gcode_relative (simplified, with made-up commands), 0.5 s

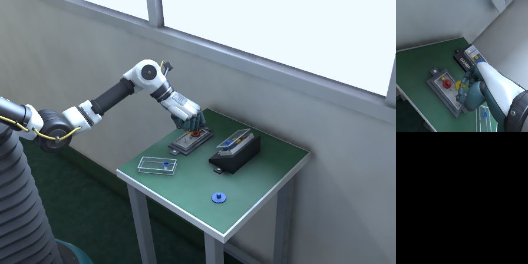R 603 -305 848, 3 -5 -100, 56 -82 6, 1, tips 17 35 106, 19 56 108, 7 45 62, -10 42 56, -22 42 51. Base. Camera 27 -1250 1649, 43 68 -59, 82 -57 -5

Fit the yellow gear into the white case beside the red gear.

G91 G1 X2.1 Y6.8 Z-5.2 A0.2 B-0.3 C0.0 S0.0
